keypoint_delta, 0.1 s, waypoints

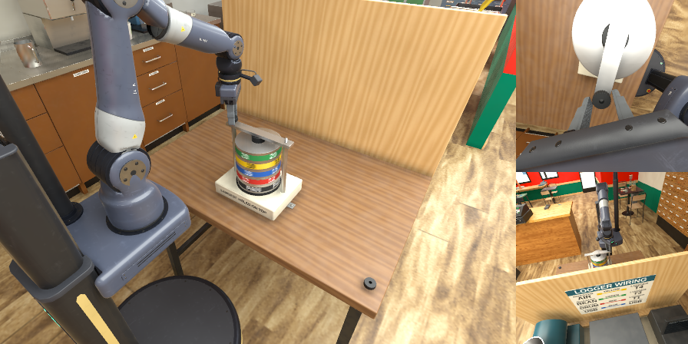R -84 488 873, 0 100 -1, -9 -1 -100, 39. Base. Camera 758, 0 63 77, 100 1 0

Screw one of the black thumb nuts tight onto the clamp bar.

R500500500473500492526501509 B499500500
